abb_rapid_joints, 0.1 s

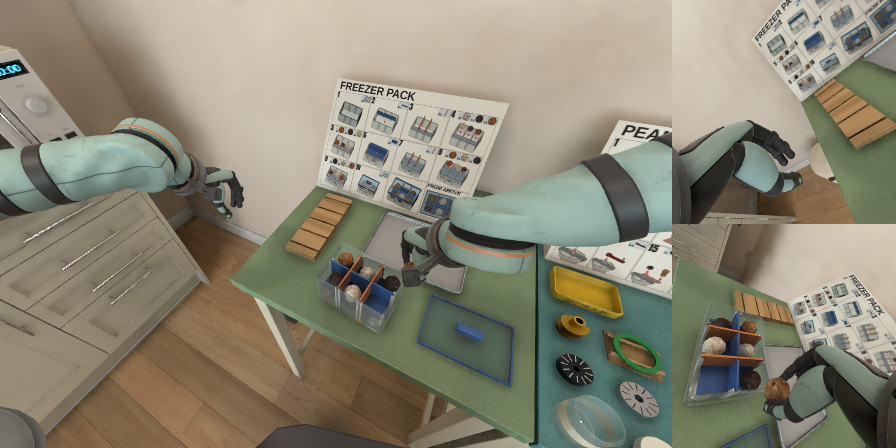R joints 127 52 -115 129 -131 56 -101, 417 -54 120, -8 -4 -100, 92 37 -9, 15, tips 12 20 105, 13 60 105, 5 37 57. L joints 65 92 -51 125 88 -76 79, 483 303 152, 1 0 -100, -100 1 -1, 18, tips 12 -24 105, 20 -54 105, 6 -55 105. Torso joints 234. Base. Camera 148 18 499, 67 15 -72, 19 -98 -3
T_ROB_R: MoveAbsJ [127.2,51.6,-114.7,129.3,-130.7,55.5,-100.6], vmax, fine, tool0;
T_ROB_R: g_MoveTo 15.3;
T_ROB_R: Set_thumb [12.5,20.4,104.8];
T_ROB_R: Set_index [12.7,59.6,105.1];
T_ROB_R: Set_middle [5.5,37.0,56.8];
T_ROB_L: MoveAbsJ [64.6,91.7,-51.5,124.9,88.2,-75.8,79.2], vmax, fine, tool0;
T_ROB_L: g_MoveTo 17.6;
T_ROB_L: Set_thumb [12.4,-24.2,104.5];
T_ROB_L: Set_index [20.1,-54.1,105.4];
T_ROB_L: Set_middle [5.8,-54.7,105.4];
Set_torso [234.1];
Set_base [0.0,0.0,0.0];

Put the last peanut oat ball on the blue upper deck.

T_ROB_R: MoveAbsJ [128.4,44.9,-110.6,130.5,-131.1,60.3,-94.6], vmax, fine, tool0;
T_ROB_R: g_MoveTo 0.8;
T_ROB_R: Set_thumb [12.5,26.5,103.8];
T_ROB_R: Set_index [12.9,54.0,104.3];
T_ROB_R: Set_middle [5.4,37.0,56.7];
T_ROB_L: g_MoveTo 17.7;
T_ROB_L: Set_thumb [12.3,-24.3,104.5];
T_ROB_L: Set_index [20.1,-54.0,105.4];
T_ROB_L: Set_middle [5.7,-54.9,105.5];
